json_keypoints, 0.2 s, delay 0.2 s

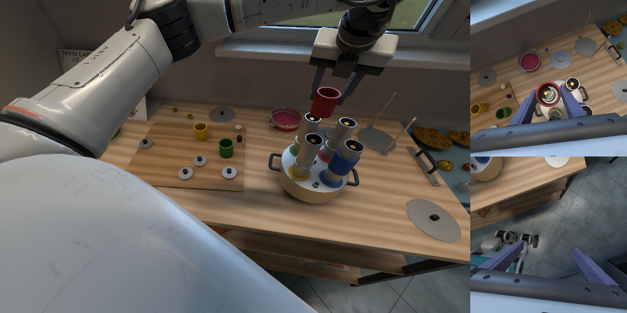R 269 -349 305, 0 0 -100, 0 -100 0, 128. L 621 101 312, 45 8 -89, 19 -98 0, 58. Base. Head 36 49. Camera 133 46 556, 53 39 -75, 59 -81 0
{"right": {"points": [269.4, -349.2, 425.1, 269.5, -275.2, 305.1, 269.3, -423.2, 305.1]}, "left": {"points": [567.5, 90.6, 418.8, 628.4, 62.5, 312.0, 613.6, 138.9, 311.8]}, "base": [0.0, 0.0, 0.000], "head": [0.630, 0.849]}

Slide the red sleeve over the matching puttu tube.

{"right": {"points": [269.3, -349.2, 425.1, 269.4, -275.2, 305.1, 269.3, -423.2, 305.1]}, "left": {"points": [595.1, 44.9, 418.8, 655.0, 21.9, 312.0, 642.1, 88.3, 311.8]}, "head": [0.629, 0.849]}
